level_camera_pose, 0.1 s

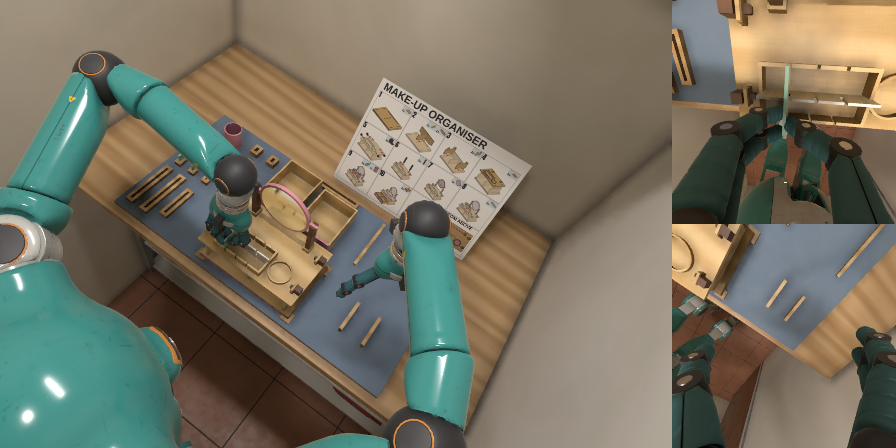R 229 775 351, 1 100 -2, 99 0 12, 126, tips 0 -81 142, 12 80 143, -12 79 144. L -78 873 492, -8 100 4, 82 9 -56, 0, tips 0 7 144, 12 -6 146, -12 -6 146. Base. Camera 1020, 15 84 53, 98 -17 0
R557694338501600498599500512126t500500500i500500500m500500500 L480718373492600504582509444000t500500500i500500500m500500500 B500500500

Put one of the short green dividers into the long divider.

Rm500501500 L480719373492600504582509444000t500474482i500523488m500523487
